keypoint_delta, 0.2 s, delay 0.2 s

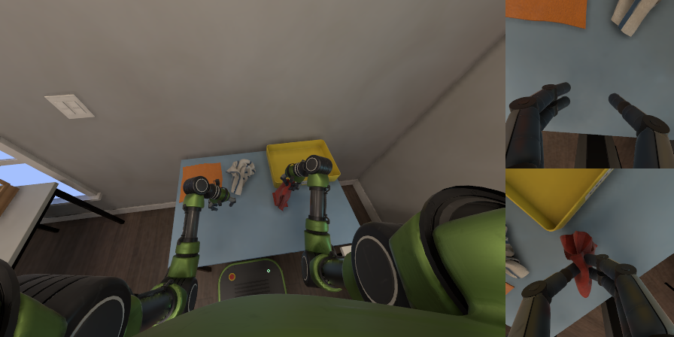R 188 738 391, 3 100 -1, 85 -3 -52, 2, tips 0 -19 144, 12 0 145, -12 0 145. L -146 795 312, 0 100 0, 99 0 14, 55, tips 0 37 146, 12 -36 147, -12 -36 147. Base. Head -8 56. Camera 1705, 0 83 56, 100 0 0

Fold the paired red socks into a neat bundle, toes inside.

R473455517503500497495501502t500509497i500492496m500492496 L500500500t500500500i500500500m500500500 B500500500
